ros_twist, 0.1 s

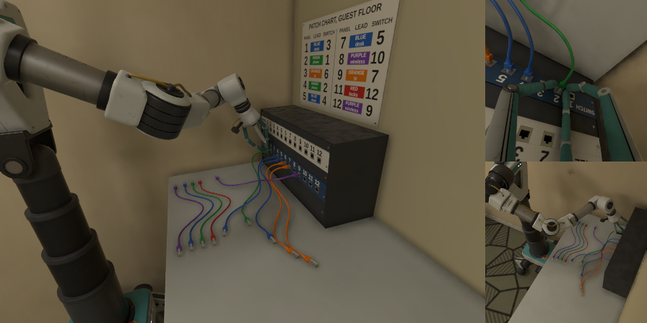R 710 159 926, 45 15 -88, -4 99 14, 14, tips 0 -27 199, 7 3 200, -5 3 199. Base. Camera 395 -685 1262, 22 89 -40, 96 -27 -6

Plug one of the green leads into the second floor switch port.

twist: {linear: {x: -0.026, y: -0.005, z: -0.009}, angular: {x: -0.16, y: 0.03, z: 0.18}}
gripper: {position: 0.010}
thumb: {thumb_x: 0.000, thumb_y: 0.030, thumb_z: 0.010}
index: {index_x: -0.043, index_y: -0.018, index_z: 0.004}
middle: {middle_x: 0.090, middle_y: -0.013, middle_z: -0.012}
cmd_vel: {linear: {x: 0.000, y: 0.000}, angular: {z: 0.00}}
